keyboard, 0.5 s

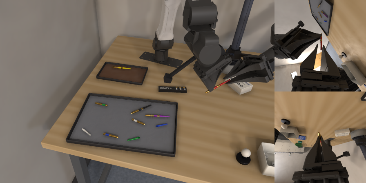R 230 476 583, 59 81 0, -19 14 97, 5. L 289 455 599, -84 36 -41, 50 81 -32, 16. Camera 1398, 0 64 77, 100 0 0

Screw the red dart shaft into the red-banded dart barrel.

R> s1 x4 L> f1 i33 q18 j10 x16
